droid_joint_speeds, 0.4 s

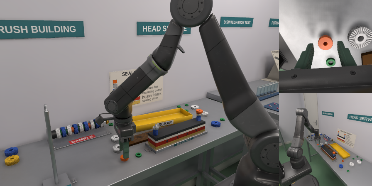R joints -41 40 94 0 46 -35, 451 255 822, 0 -1 -100, 97 -22 0, 46. Torso joints 391. Base. Camera -174 582 1283, 80 -51 -30, -54 -84 0

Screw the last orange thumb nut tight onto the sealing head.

[0.01, 0.11, 0.01, 0.03, -0.11, -0.03, 0.58, 0.000, 0.000, 0.000, 0.000]
